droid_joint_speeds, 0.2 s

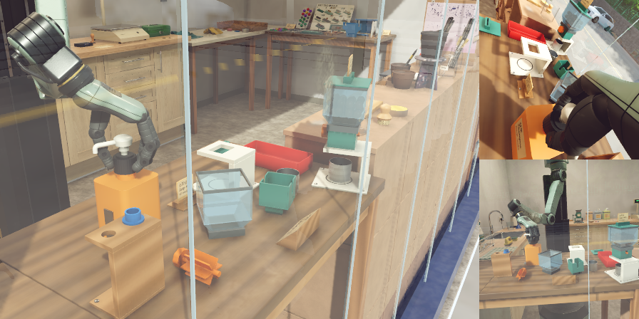R joints 51 22 96 40 -111 -71, 484 -297 157, 0 0 -100, 79 62 0, 35, tips 19 27 149, 27 83 151, 5 81 150, -16 75 146. Torso joints 821. Camera 1003 -984 490, -35 86 -37, 92 38 1

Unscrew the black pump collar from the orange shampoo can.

[0.00, 0.00, 0.01, 0.00, 0.00, 0.00, 0.81, -0.005, -0.085, 0.015, 0.001, 0.065, 0.015, 0.000, 0.030, 0.005, 0.000, 0.000, 0.000, 0.000]
